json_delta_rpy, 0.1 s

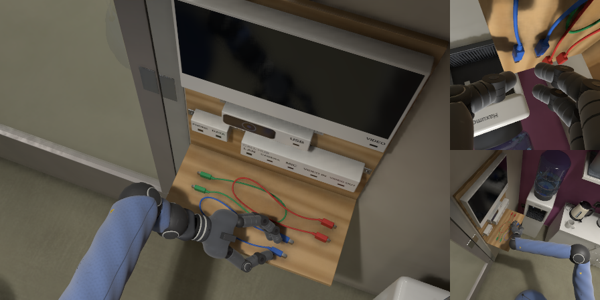R 944 178 58, 83 -12 -54, 36 86 36, 21, tips 0 -22 176, 15 21 178, -15 21 178. Base. Camera 804 -199 1398, 4 43 -90, 100 -8 1

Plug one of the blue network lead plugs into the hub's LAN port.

{"arm": {"position": {"x": 3.3, "y": -0.1, "z": -4.5}}}
